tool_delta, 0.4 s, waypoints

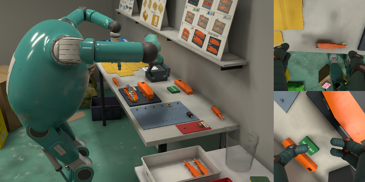R 120 578 1515, 22 97 -7, -90 23 38, 43, tips 0 -31 130, 12 29 131, -12 29 130. L -137 555 1726, -1 100 0, 30 0 -95, 126, tips 0 75 145, 12 -74 147, -12 -74 147. Base. Camera 661, -1 39 92, 100 2 0

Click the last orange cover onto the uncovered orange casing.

R433421537505473585501t500499500i500501500m500501500 L500500500 B500500500
